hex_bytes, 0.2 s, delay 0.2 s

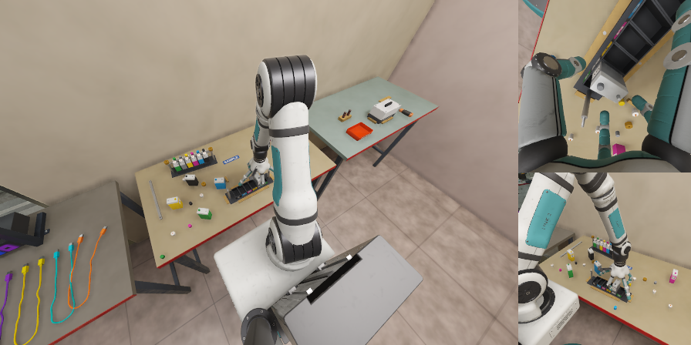R 1 779 529, -1 100 2, -24 -2 97, 92, tips 0 -54 146, 111 -36 131, 32 45 146, -31 43 146, -111 -36 131. Base. Camera 861, 0 82 58, 100 0 0

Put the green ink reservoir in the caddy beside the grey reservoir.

7FF7FB7E480080080067B800800800800800800800800800800800800800800800800800800
